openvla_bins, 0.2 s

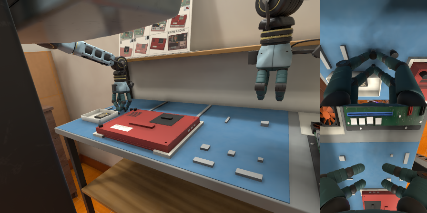R 272 -14 425, 11 95 30, -57 31 -76, 30, tips 19 -23 109, 19 23 109, -19 23 109, -19 -23 109. L -193 7 876, 3 98 18, 81 8 -58, 10, tips 19 12 131, 19 -14 131, -19 -5 130, -19 6 130. Base. Camera 1073, -11 -95 -30

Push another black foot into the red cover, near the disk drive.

128 128 128 128 128 128 68 128 128 128 128 128 128 128 128 128 128 128 128 127 111 123 128 128 128 0 128 128 128 128 128 128 128 128 128 128 128 128 128 128 128
